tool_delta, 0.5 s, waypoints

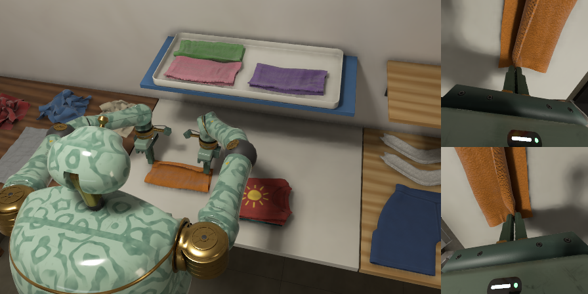R -100 1175 941, -10 98 -15, 23 17 96, 5. L -316 1177 996, 3 98 -18, -24 -17 -96, 3. Base. Camera 1217, -3 74 67, 100 4 0

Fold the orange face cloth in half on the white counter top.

R499505506499500500502 L500495506501501500499 B500500500
